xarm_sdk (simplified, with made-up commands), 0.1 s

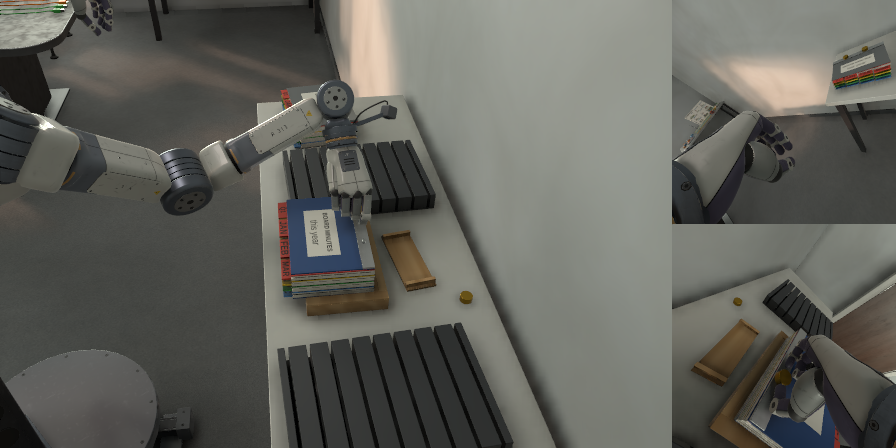R 557 -455 97, -2 -3 -100, -54 -84 4, 16, tips 18 25 107, 17 69 107, 6 43 74, -10 40 65, -21 39 59. L 500 291 282, 17 0 -99, -99 0 -17, 10, tips 15 -35 124, 21 -59 126, 4 -60 125, -12 -60 121, -28 -62 109. Base. Camera -104 -1003 818, 56 51 -65, 68 -74 0
right.set_servo_cartesian([556.7, -454.7, 97.3, 177.9, 0.2, -32.8])
right.set_gripper_position(141)
right.move_thumb(17.5, 25.0, 106.5)
right.move_index(17.1, 68.5, 107.4)
right.move_middle(6.5, 43.2, 74.3)
right.move_ring(-10.1, 40.3, 65.1)
right.move_little(-21.3, 38.6, 59.5)
left.set_servo_cartesian([499.7, 290.8, 282.3, -170.1, 0.1, -90.0])
left.set_gripper_position(86)
left.move_thumb(14.9, -34.6, 124.3)
left.move_index(21.4, -59.1, 125.7)
left.move_middle(4.4, -59.7, 125.1)
left.move_ring(-12.3, -60.1, 121.1)
left.move_little(-27.9, -62.3, 109.1)
base.move(0.0, 0.0, 0.0)

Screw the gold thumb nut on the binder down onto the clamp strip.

right.set_servo_cartesian([558.0, -455.6, 97.2, 178.2, 0.1, -2.5])
right.set_gripper_position(132)
right.move_thumb(16.7, 26.6, 105.8)
right.move_middle(6.5, 43.2, 73.7)
right.move_ring(-10.2, 40.4, 66.3)
right.move_little(-20.9, 38.6, 59.5)
left.set_servo_cartesian([499.2, 290.4, 282.9, -170.0, 0.2, -90.0])
left.set_gripper_position(90)
left.move_thumb(15.0, -34.3, 124.3)
left.move_index(21.4, -59.3, 125.8)
left.move_middle(4.4, -59.8, 125.2)
left.move_ring(-12.4, -60.4, 121.2)
left.move_little(-28.3, -62.8, 109.3)
